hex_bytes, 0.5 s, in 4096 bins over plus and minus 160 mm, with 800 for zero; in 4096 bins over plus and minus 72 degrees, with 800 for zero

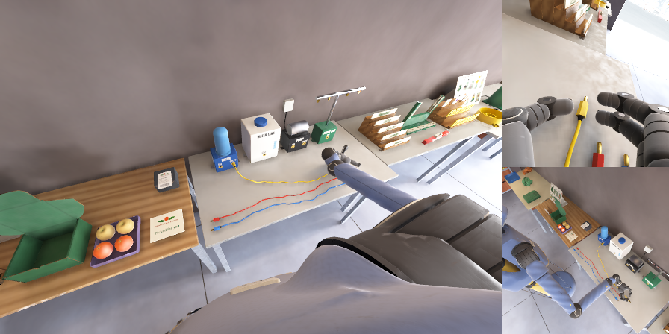R 631 838 751, 78 57 26, 47 -26 -84, 32, tips 0 -28 159, 15 26 160, -15 27 160. Base. Head -24 49. Camera 889, 0 76 65, 100 0 0

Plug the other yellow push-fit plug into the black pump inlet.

7397E890A7FA801812D5480082F7F08007DD7F78007E37F2800800800800800
